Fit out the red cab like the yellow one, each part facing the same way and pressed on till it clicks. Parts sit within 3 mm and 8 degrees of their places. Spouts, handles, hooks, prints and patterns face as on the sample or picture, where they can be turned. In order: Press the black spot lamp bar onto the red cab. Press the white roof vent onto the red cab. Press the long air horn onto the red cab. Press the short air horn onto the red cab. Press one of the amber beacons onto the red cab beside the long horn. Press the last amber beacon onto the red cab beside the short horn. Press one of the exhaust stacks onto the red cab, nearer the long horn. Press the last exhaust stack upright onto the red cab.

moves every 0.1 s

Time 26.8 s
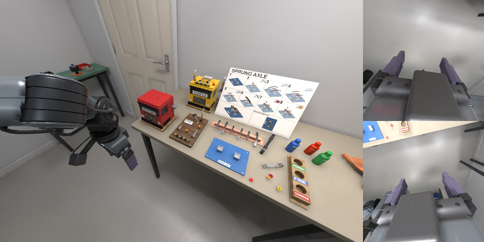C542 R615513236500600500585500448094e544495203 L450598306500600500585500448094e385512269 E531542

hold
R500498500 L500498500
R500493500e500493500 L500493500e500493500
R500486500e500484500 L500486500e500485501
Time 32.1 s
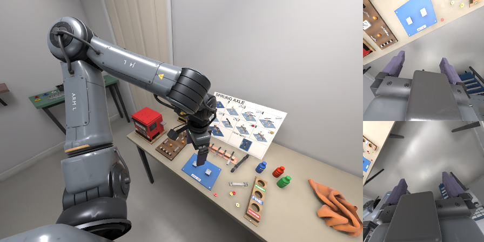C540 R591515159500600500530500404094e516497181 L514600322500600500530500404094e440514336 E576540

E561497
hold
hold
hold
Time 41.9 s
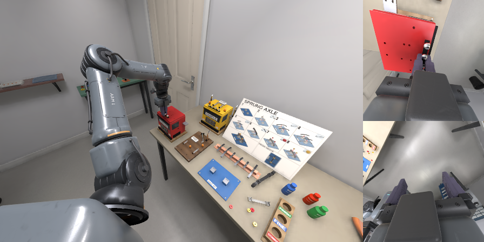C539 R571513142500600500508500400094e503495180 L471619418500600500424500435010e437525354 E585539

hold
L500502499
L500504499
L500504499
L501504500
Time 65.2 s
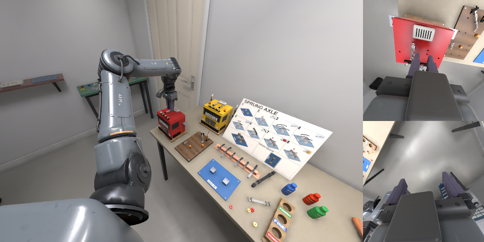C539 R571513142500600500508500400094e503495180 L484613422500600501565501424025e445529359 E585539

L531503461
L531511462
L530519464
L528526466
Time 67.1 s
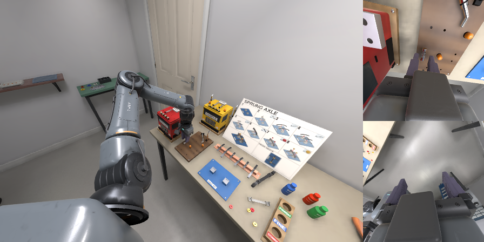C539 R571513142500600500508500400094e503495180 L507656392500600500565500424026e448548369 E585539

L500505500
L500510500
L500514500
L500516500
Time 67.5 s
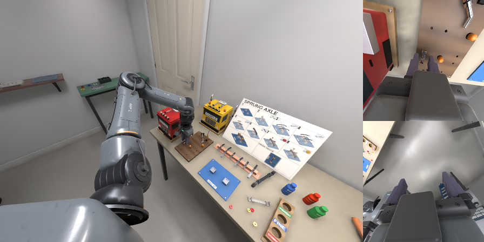C539 R571513142500600500508500400094e503495180 L507660392500600500565500424026e449550370 E585539

L500512500
L500506500
L500502500
hold
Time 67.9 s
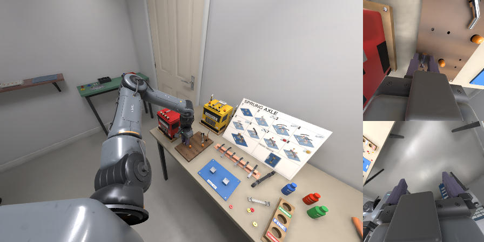C539 R571513142500600500508500400094e503495180 L507663392500600500565500424026e450552370 E585539

L500500500500500500474
L500500500
hold
hold
hold
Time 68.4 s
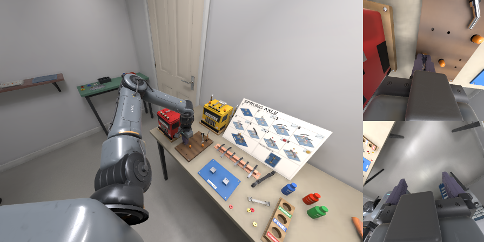C539 R571513142500600500508500400094e503495180 L507663392500600500565500424010e450552370 E585539

hold
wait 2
L500495500
L500489500
L500480501
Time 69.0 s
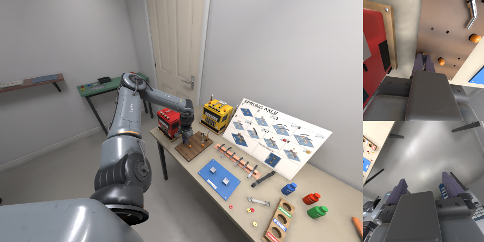C539 R571513142500600500508500400094e503494180 L507661392500600500565500424010e449550370 E585539

L499471502
L497460504
L495452507
L491450511
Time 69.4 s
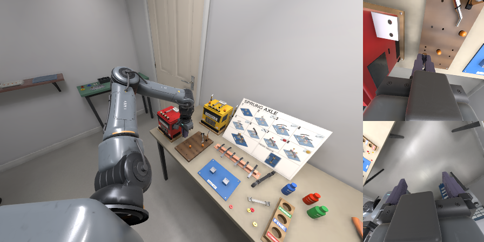C539 R571513142500600500508500400094e503494180 L506644394500600500565500424010e444542366 E585539

L488451515
L484454521
L480459526
L475465530e501481489
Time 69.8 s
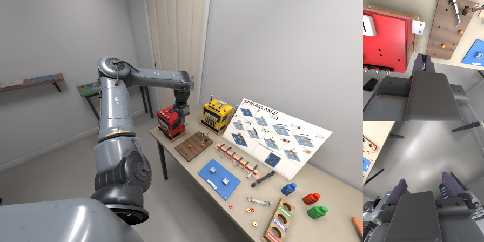C539 R571513142500600500508500400094e503495180 L499623403500600500565500424010e441533361 E585539

L473472534
L471483536
L473494534
L482506523
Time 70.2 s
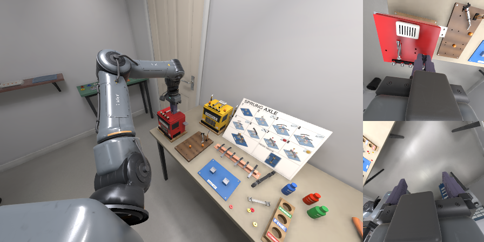C539 R571513142500600500508500400094e503495180 L487615418500600499565499424010e443529359 E585539

L491514512
L496513504
L499507501
hold
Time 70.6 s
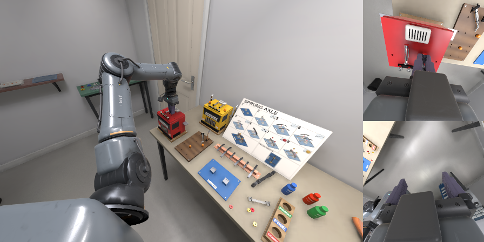C539 R571513142500600500508500400094e503495180 L484619422500600500565500424010e444532361 E585539

L501501500
hold
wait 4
L500501500
L500503499
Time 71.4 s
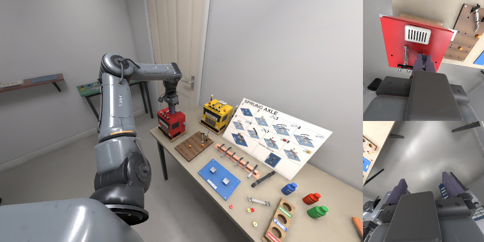C539 R571513142500600500508500400094e503495180 L484620422500600500565500424010e444532361 E585539

L500504499
L500504500
L500504500
L500505500
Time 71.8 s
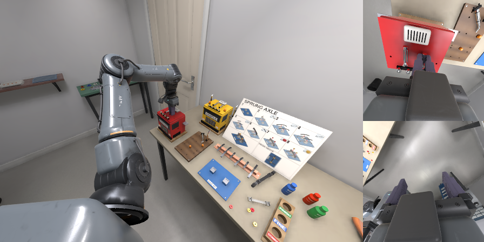C539 R571513142500600500508500400094e503495180 L484622421500600500565500424010e443533361 E585539

L500505500
L500505499
L500506499
hold
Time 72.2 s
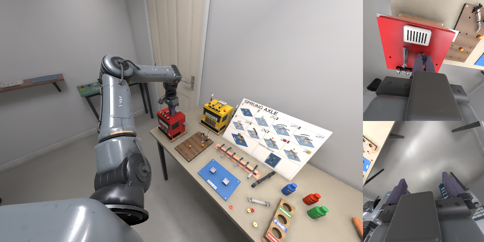C539 R571513142500600500508500400094e503495180 L484622421500600500565500424010e443533361 E585539

hold
L500508498
L500509498
L500510498
L500511498
L500512497
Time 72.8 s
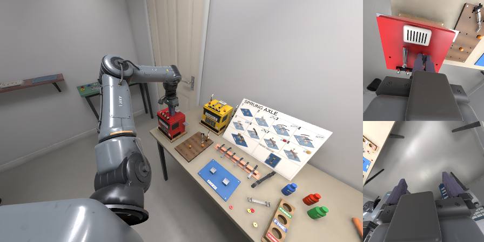C539 R571513142500600500508500400094e503495180 L484622421500600500565500424010e443533361 E585539

hold
hold
L500506499
L500502500500500500511
L500501500
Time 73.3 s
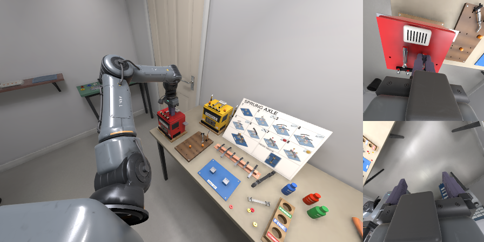C539 R571513142500600500508500400094e503495180 L484622421500600500565500424010e443533361 E585539

hold
hold
hold
hold
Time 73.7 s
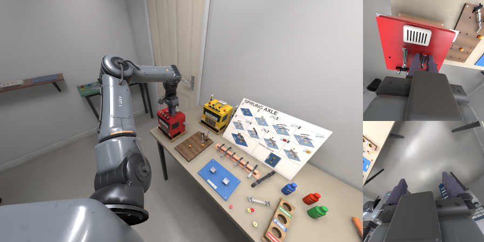C539 R571513142500600500508500400094e503495180 L484623422500600500565500424021e443533361 E585539

L500494500
L501487499
L507480492
L514479483500500500509
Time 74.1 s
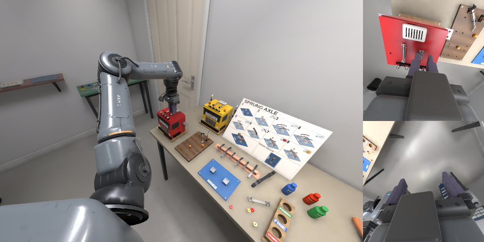C539 R571513142500600500508500400094e503495180 L486616419500600500565500424021e443531360 E585539

L523492472
L530508464
L532521461e499507504
L530526463
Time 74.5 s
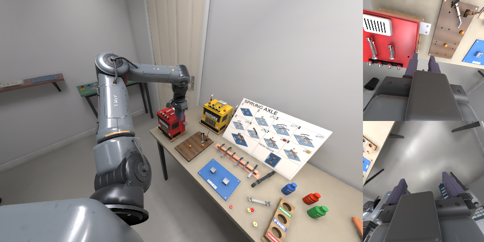C539 R571513142500600500508500400094e503495180 L499621403500600500565501424030e441531359 E585539

L528530466
L527533468
L525537469
L523540472
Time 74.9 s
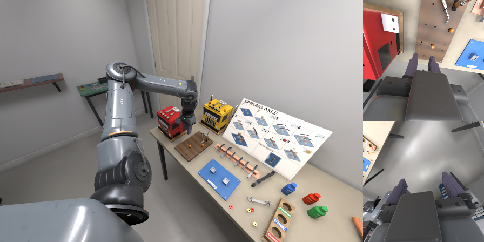C539 R571513142500600500508500400094e503495180 L510636389500600500565500424030e445539364 E585539

L518542478
L513541485
L507534492
L502524497
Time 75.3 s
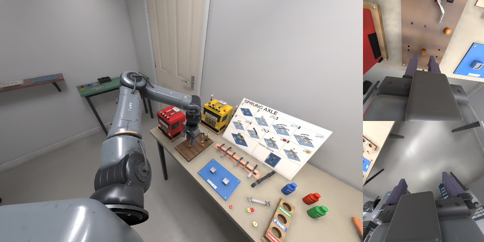C539 R571513142500600500508500400094e503495180 L515652383500600500565500424030e451549370 E585539

L500514500
L499507500
L500503500
hold
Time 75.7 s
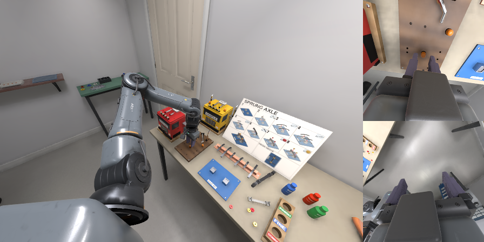C539 R571513142500600500508500400094e503495180 L515655383500600500565500424030e452550370 E585539

hold
hold
L500505500
L500510500
L499514499
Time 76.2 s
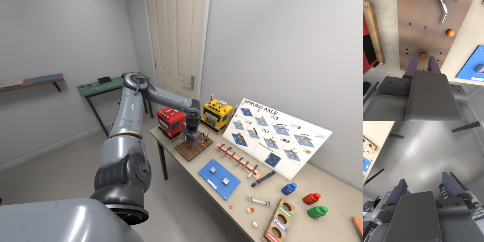C539 R571513142500600500508500400094e503495180 L515658383500600500565500424030e452551371 E585539

L499515499
L500512500
L500506501
L500502500
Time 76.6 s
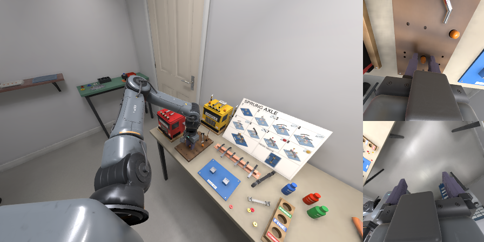C539 R571513142500600500508500400094e503495180 L515663383500600500565500424030e453554371 E585539

L500501500
hold
L500500500500500500470
hold
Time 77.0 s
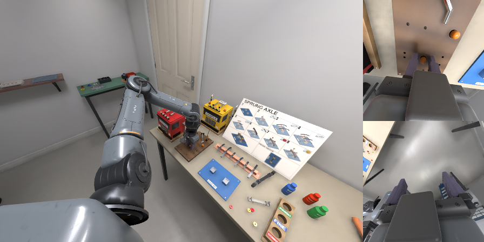C539 R571513142500600500508500400094e503495180 L515663383500600500565500424030e453554371 E585539

hold
hold
hold
hold
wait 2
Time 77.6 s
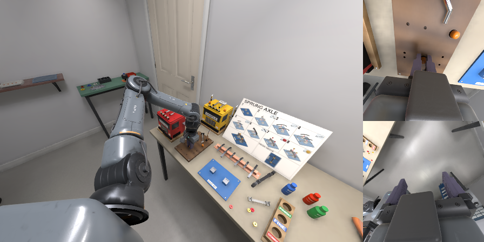C539 R571513142500600500508500400094e503495180 L515663383500600500565500424014e453554371 E585539

L500495500
L500489500
L499481501
L498474502
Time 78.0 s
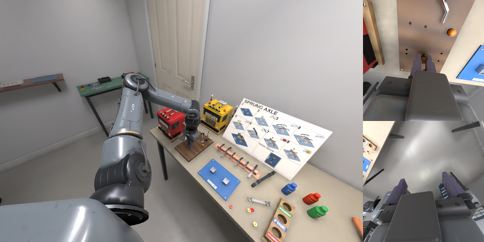C539 R571513142500600500508500400094e503495180 L515656383500600500565500424014e452551371 E585539

L496463505
L492456509
L487454515
L482456520
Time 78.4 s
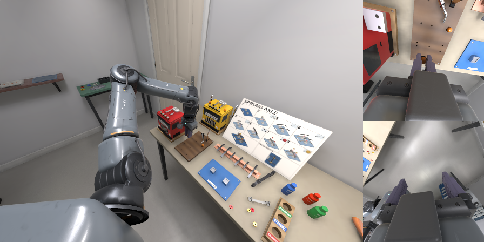C539 R571513142500600500508500400094e503495180 L510637388500600500565500424014e446542366 E585539

L478460524
L475464527
L473468529
L471472531
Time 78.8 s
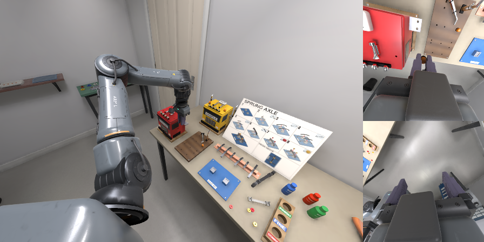C539 R571513142500600500508500400094e503495180 L499622401500600500565500424014e440532360 E585539

L470476534
L468479535
L467483536
L466487537
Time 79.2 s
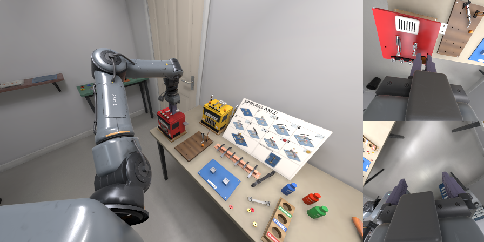C539 R571513142500600500508500400094e503495180 L485613417500600500565499424014e440528357 E585539

L466491537
L466496537
L469505534
L474512529
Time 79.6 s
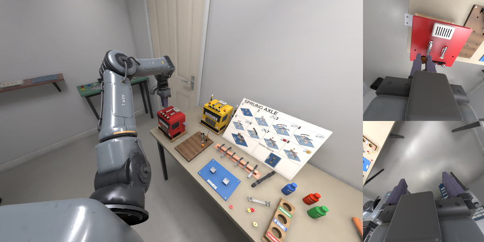C539 R571513142500600500508500400094e503495180 L470613432500600500565499424014e446530360 E585539

L484517518
L493518508
L498513502
L500506500
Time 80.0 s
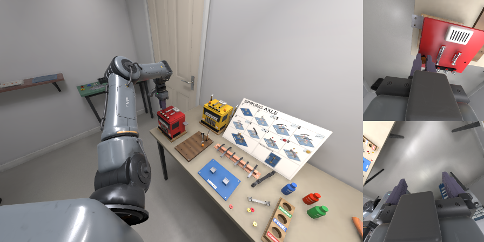C539 R571513142500600500508500400094e503495180 L467619436500600500565500424014e447535363 E585539

L501502500
hold
hold
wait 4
L500502500
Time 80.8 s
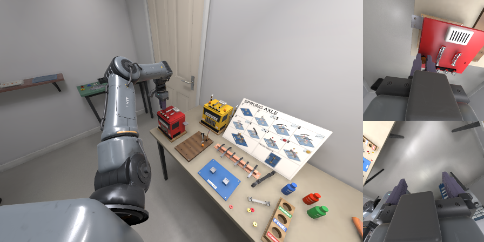C539 R571513142500600500508500400094e503495180 L467619436500600500565500424014e447535363 E585539

L500504500
L500505499
L500504499
L500504500
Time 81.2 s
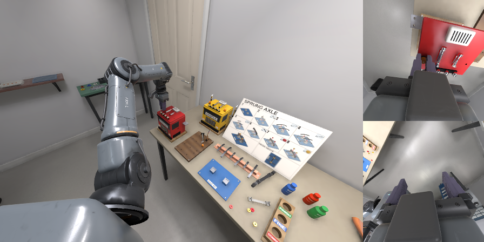C539 R571513142500600500508500400094e503495180 L467621436500600500565500424014e446536363 E585539

L500505500
L500506500
L500506499
hold
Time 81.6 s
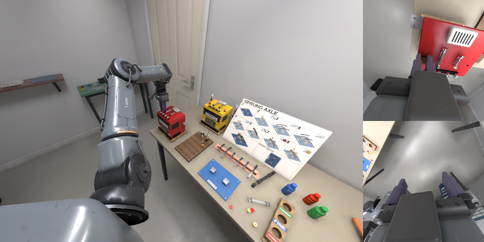C539 R571513142500600500508500400094e503495180 L467622436500600500565500424014e446536364 E585539

hold
L500503499e502498500
L500501500500500500511
hold
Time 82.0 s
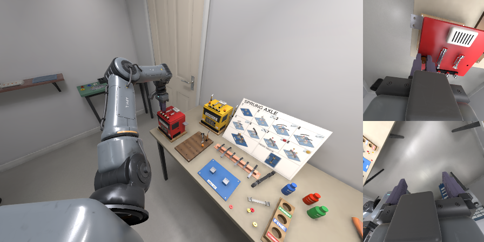C539 R571513142500600500508500400094e503495180 L467623436500600500565500424014e446536363 E585539

hold
hold
hold
hold
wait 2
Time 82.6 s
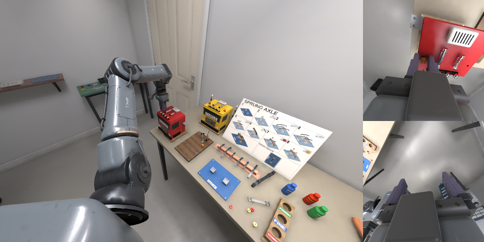C539 R571513142500600500508500400094e503495180 L467623436500600500565500424025e446536364 E585539

L500494500
L502487499
L509481494500499500500
L518479487500498500505
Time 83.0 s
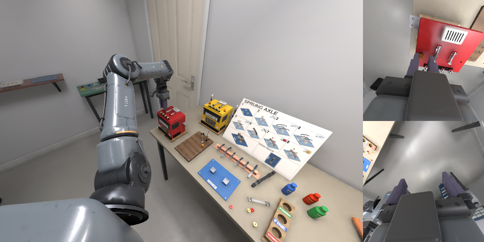C539 R571513142500600500508500400094e503495180 L470616434500600500566500425025e447533362 E585539

L530486478500496500500
L539495472499494500500
L543502469499493500500e500494496
L543506469500492500500e504494497
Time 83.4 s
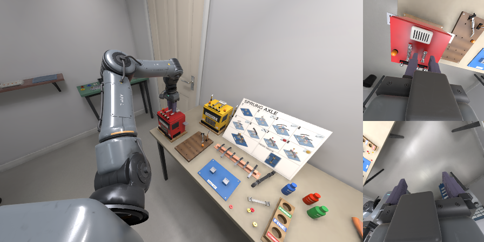C539 R571513142500600500508500400094e503495180 L487615421500600500573500431030e446529360 E585539

L542509469500491500500e504500501
L542511470500491499500e505506505
L542513471500491499500e508509508
L541516471499490500500e515506507
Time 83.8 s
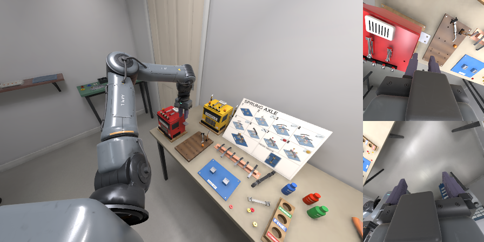C539 R571513142500600500508500400094e503495180 L506620408500600501582500442030e449531361 E585539

L541518471499490500500e518507507
L540521471500490500500e518514510
L538524472500491499500e518519512
L537527474500491499500
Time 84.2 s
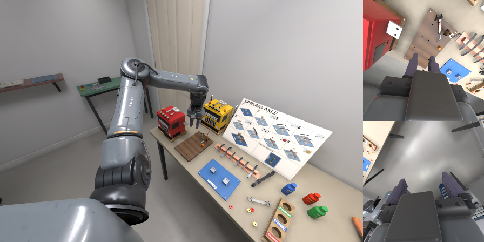C539 R571513142500600500508500400094e503495180 L523630395500600500589500455030e457536366 E585539

L534531476500492500500
L531535478500493500500
L524539483500494499500
L516539488500495499500
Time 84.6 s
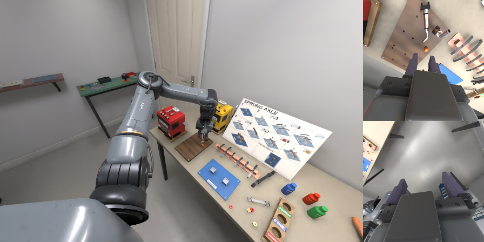C539 R571513142500600500508500400094e503495180 L535646386500600500594500465030e467549371 E585539

L508532494
L503523498500499500500
L501513500
L501507500
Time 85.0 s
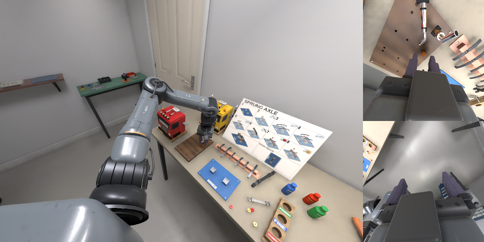C539 R571513142500600500508500400094e503495180 L537655385500600500594500467030e471555372 E585539

hold
hold
L499500501
hold
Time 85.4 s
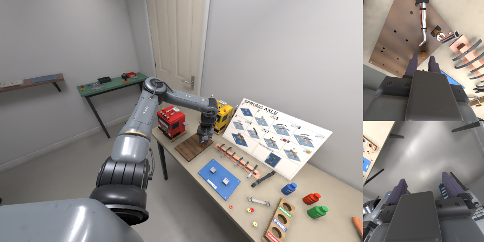C539 R571513142500600500508500400094e503495180 L537655385500600500594500467030e471556372 E585539

L500501500
L500505500
L499510500
L499514499
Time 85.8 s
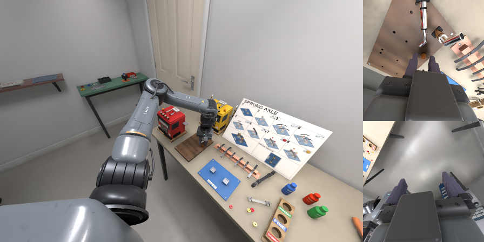C539 R571513142500600500508500400094e503495180 L536658385500600500594500467030e471557373 E585539

L500515499
L500512500
L500507500
hold
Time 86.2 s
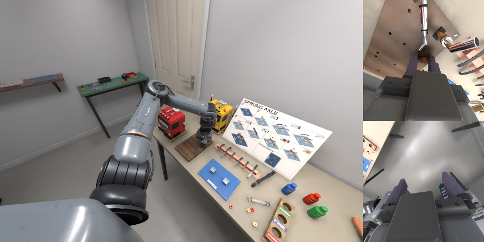C539 R571513142500600500508500400094e503495180 L536663385500600500594500467030e472559373 E585539

hold
L500500500500500500470
hold
hold
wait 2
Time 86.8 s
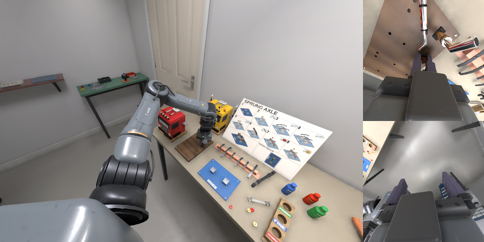C539 R571513142500600500508500400094e503495180 L536663385500600500594500467015e472559373 E585539

hold
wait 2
L500495500
L500490500
L497483502500501500500
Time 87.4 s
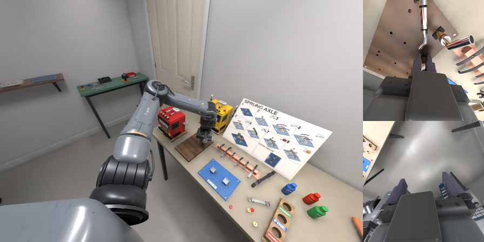C539 R571513142500600500508500400094e503495180 L536661385500600500594500467014e471559373 E585539

L492477504500503500500
L484469509500505500500e484475495
L476464513500508500500e481463491
L470463516499510500500e478461488
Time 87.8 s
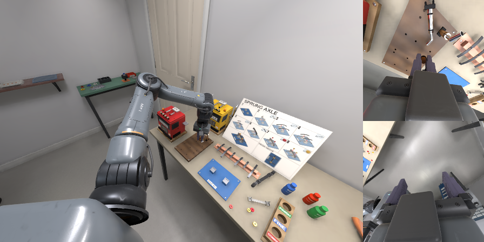C539 R571513142500600500508500400094e503494180 L530648389500600501591500459014e464549371 E585539

L467465517499511500500e478463485
L466466518500512501500
L465467518500513501500
L465468519500513500500
